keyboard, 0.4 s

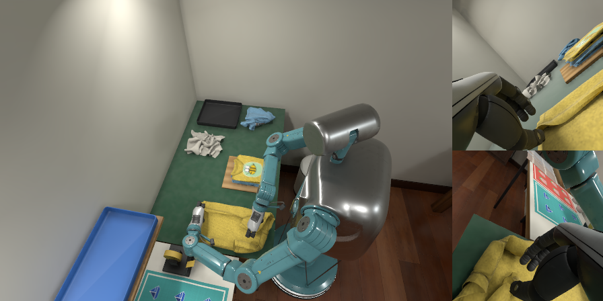R 74 1141 422, 0 100 -1, -57 0 -82, 28, tips 15 26 124, 21 68 125, 4 69 126. L -178 1154 532, 3 81 58, -4 58 -81, 24, tips 15 -27 124, 21 -67 125, 4 -67 125. Base. Camera 1195, -4 78 62, 100 5 0

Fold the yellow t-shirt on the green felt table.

R> a5 r28 w13 e3 L> a1 r30 s14 k10 q2 x1
